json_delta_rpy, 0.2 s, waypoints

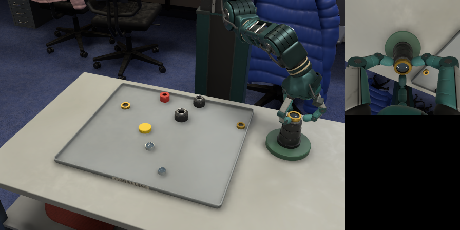R 465 338 106, 0 1 -100, 0 -100 -1, 44, tips 0 -30 136, 26 15 136, -26 15 136. Base. Camera 1368 308 755, -75 -28 -60, -34 94 -1

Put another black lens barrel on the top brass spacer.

{"arm": {"position": {"x": -0.6, "y": -5.5, "z": 19.3}, "rotation": {"roll": -0.3, "pitch": 0.2, "yaw": -0.9}, "grip": 0.35, "thumb": {"thumb_x": 0.0, "thumb_y": -4.0, "thumb_z": 3.0}, "index": {"index_x": 4.0, "index_y": 2.0, "index_z": 3.0}, "middle": {"middle_x": -3.8, "middle_y": 1.9, "middle_z": 3.0}}}
